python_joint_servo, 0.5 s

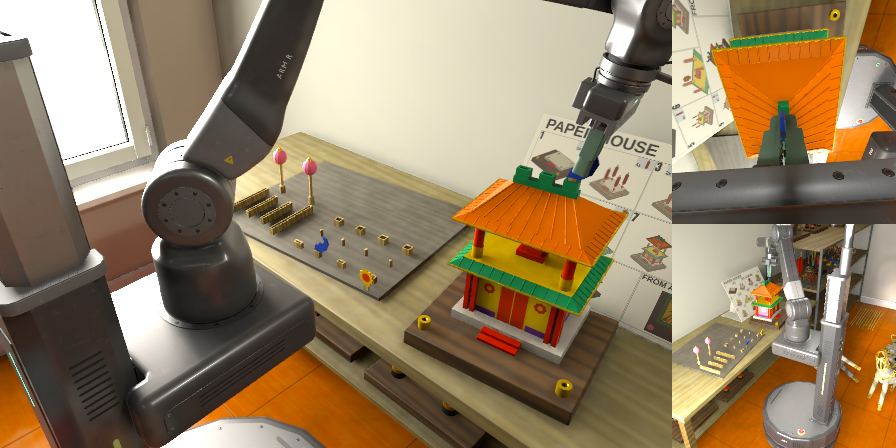R joints 39 40 62 7 86 46, 466 -376 330, -2 17 -99, -100 -8 1, 3. Torso joints 416. Base. Camera -261 -605 651, 61 61 -52, 70 -72 -2
arm.servo_j([0.676, 0.695, 1.077, 0.116, 1.493, 0.800])
arm.gripper.move(0.003)
torso.move(0.416)
base.move(0.000, 0.000, 0.000)

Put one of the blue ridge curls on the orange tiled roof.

arm.servo_j([0.676, 0.698, 1.091, 0.113, 1.471, 0.799])
arm.gripper.move(0.018)
